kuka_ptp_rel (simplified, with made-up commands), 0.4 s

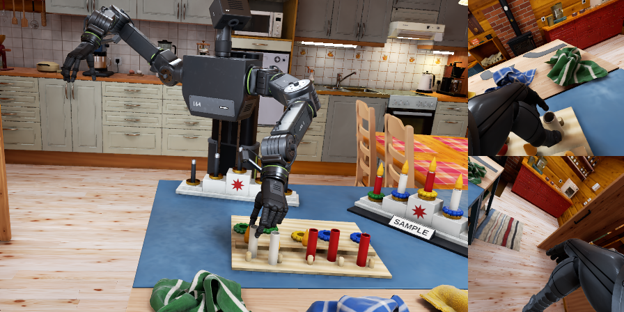R joints -14 128 27 115 101 -54 46, 494 -282 336, 0 0 -100, 100 0 0, 81, tips 13 -10 103, 18 89 104, 3 90 105, -11 90 102, -24 88 86. L joints 90 43 -119 46 94 -30 55, 712 433 80, 21 -27 -94, -80 -60 0, 25, tips 13 -13 105, 13 -64 106, 5 -37 62, -8 -34 55, -18 -33 50. Torso joints 709. Base. Camera 1519 724 480, -88 -39 -26, -42 91 7

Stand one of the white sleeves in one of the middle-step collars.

R: PTP_REL {A1 -0.05, A2 0.03, A3 0.02, A4 -0.05, A5 0.01, A6 0.02, A7 -0.02}
L: PTP_REL {A1 -0.26, A2 -0.13, A3 0.48, A4 -0.52, A5 0.55, A6 -0.19, A7 -0.82}
L: GRIP(20.5)
L: SET_thumb({thumb_x 0.0, thumb_y -3.2, thumb_z -0.5})
L: SET_index({index_x -0.2, index_y 1.6, index_z -0.4})
L: SET_middle({middle_x 0.0, middle_y 1.1, middle_z 0.1})
L: SET_ring({ring_x -1.0, ring_y 0.0, ring_z 0.1})
